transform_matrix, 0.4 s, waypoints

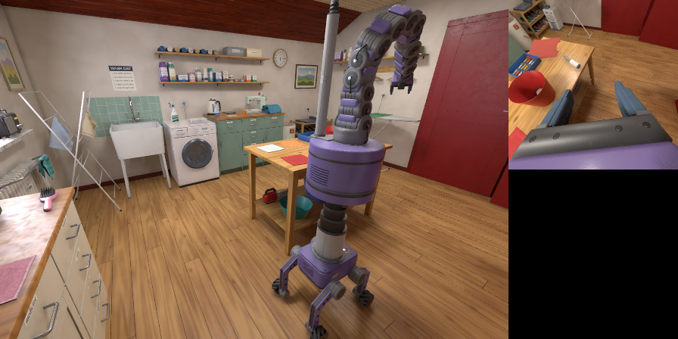R 542 74 506, 73 33 -60, 47 -88 7, 76. Base. Camera -899 -645 553, 47 80 -38, 86 -51 -1
matrix: 0.505 0.465 0.727 0.542 0.332 -0.882 0.334 0.074 0.797 0.073 -0.600 0.506; gripper: 0.076
base: 0.000 0.000 0.000

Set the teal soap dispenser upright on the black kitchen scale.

matrix: 0.483 0.338 0.808 0.540 0.209 -0.940 0.268 -0.017 0.851 0.039 -0.524 0.553
